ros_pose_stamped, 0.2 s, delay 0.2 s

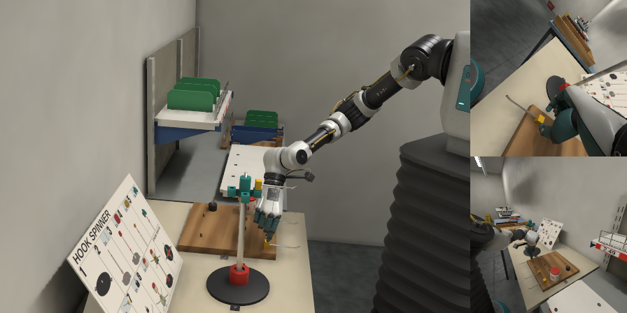R 326 -389 48, 9 -9 -99, 69 73 0, 15, tips 15 26 124, 15 68 126, 7 43 74, -10 40 66, -21 39 59. Base. Camera 1223 509 764, -60 -72 -35, -78 62 6
pose: {position: {x: 0.3265, y: -0.3889, z: 0.0480}, orientation: {x: 0.369, y: 0.927, z: -0.024, w: 0.060}}
gripper: {position: 0.0146}
thumb: {thumb_x: 0.0151, thumb_y: 0.0259, thumb_z: 0.1242}
index: {index_x: 0.0153, index_y: 0.0680, index_z: 0.1255}
middle: {middle_x: 0.0066, middle_y: 0.0429, middle_z: 0.0738}
ring: {ring_x: -0.0098, ring_y: 0.0401, ring_z: 0.0658}
little: {little_x: -0.0214, little_y: 0.0387, little_z: 0.0593}
base: {forward: 0.0000, left: 0.0000, turn_left: 0.000}

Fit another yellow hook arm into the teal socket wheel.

pose: {position: {x: 0.3268, y: -0.3910, z: 0.0222}, orientation: {x: 0.372, y: 0.925, z: -0.026, w: 0.068}}
gripper: {position: 0.0148}
thumb: {thumb_x: 0.0153, thumb_y: 0.0260, thumb_z: 0.1242}
index: {index_x: 0.0152, index_y: 0.0676, index_z: 0.1255}
middle: {middle_x: 0.0066, middle_y: 0.0430, middle_z: 0.0740}
ring: {ring_x: -0.0099, ring_y: 0.0401, ring_z: 0.0657}
little: {little_x: -0.0211, little_y: 0.0386, little_z: 0.0593}
base: {forward: 0.0001, left: 0.0001, turn_left: 0.000}
